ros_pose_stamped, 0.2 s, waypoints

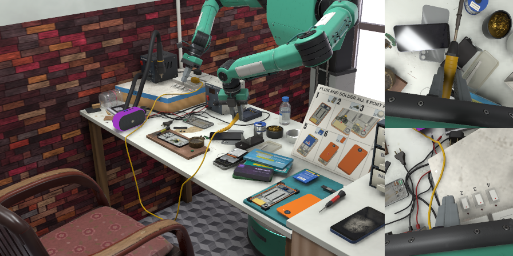R 471 -374 140, 49 4 -87, 8 -100 -1, 0. L 480 136 124, -22 -8 -97, -70 71 10, 17. Base. Camera 1414 1669 872, -39 -83 -40, -89 45 -4
right_pose: {position: {x: 0.4710, y: -0.3738, z: 0.1397}, orientation: {x: -0.966, y: -0.036, z: -0.257, w: 0.013}}
right_gripper: {position: 0.0000}
left_pose: {position: {x: 0.4795, y: 0.1358, z: 0.1243}, orientation: {x: 0.382, y: -0.916, z: -0.005, w: 0.120}}
left_gripper: {position: 0.0174}
base: {forward: 0.0000, left: 0.0000, turn_left: 0.000}

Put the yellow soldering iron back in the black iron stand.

right_pose: {position: {x: 0.4711, y: -0.3738, z: 0.1399}, orientation: {x: -0.966, y: -0.036, z: -0.256, w: 0.013}}
left_pose: {position: {x: 0.4615, y: 0.1385, z: 0.1215}, orientation: {x: 0.310, y: -0.941, z: 0.003, w: 0.137}}
left_gripper: {position: 0.0000}
base: {forward: -0.0001, left: 0.0000, turn_left: 0.000}
